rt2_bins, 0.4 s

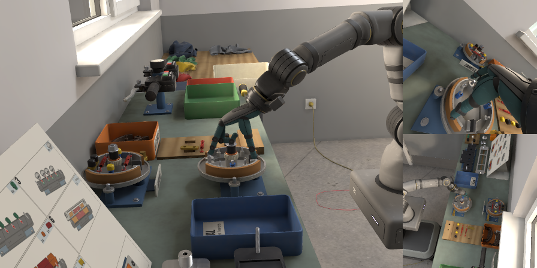R 523 165 92, 8 12 -99, 96 -26 5, 58, tips 12 -9 104, 13 87 104, 5 37 63. Base. Camera 569 1071 463, 2 -94 -34, -100 0 -5

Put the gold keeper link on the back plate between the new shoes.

0 129 100 148 116 132 170 142 128 134 127 128 117 128 128 128 128 128 128 128
